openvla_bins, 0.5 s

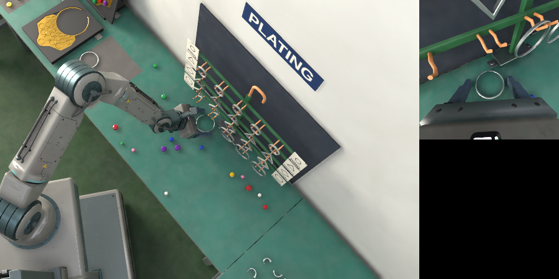R -19 -61 1565, 65 1 76, 29 92 -26, 82. Base. Camera 1485, 9 -30 -95

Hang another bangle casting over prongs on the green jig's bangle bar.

123 129 126 128 128 128 130 128 128 128
